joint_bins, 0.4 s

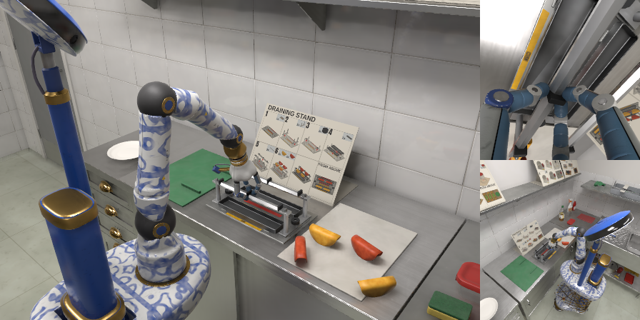R joints 20 3 21 130 -5 29 4, 451 -3 1009, 30 -2 -95, 95 0 30, 14, tips 0 -24 146, 9 6 146, -8 6 147. Torso joints 549. Base. Camera -490 -858 1816, 64 61 -47, 67 -74 -4

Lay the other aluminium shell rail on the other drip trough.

128 129 128 128 127 127 129 32 128 111 135 149 140 143 106 142 145 128 128 128 128
